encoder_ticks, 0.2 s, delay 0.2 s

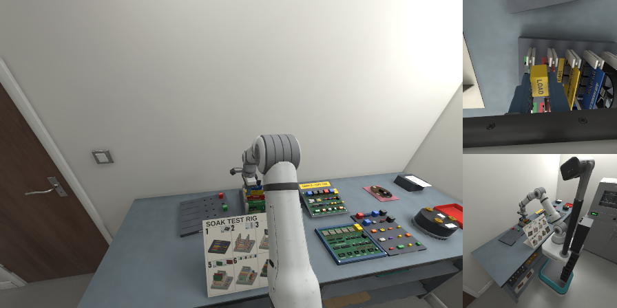R joints 5 37 91 1 52 -98, 644 -52 180, 0 1 -100, 100 5 0, 19. Torso joints 583. Base. Camera 13 136 791, 86 -13 -49, -15 -99 0
2108,2468,3083,2055,2640,929,19,583,0,0,2048

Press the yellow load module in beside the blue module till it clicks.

2209,2533,2961,2049,2693,891,0,583,0,0,2048
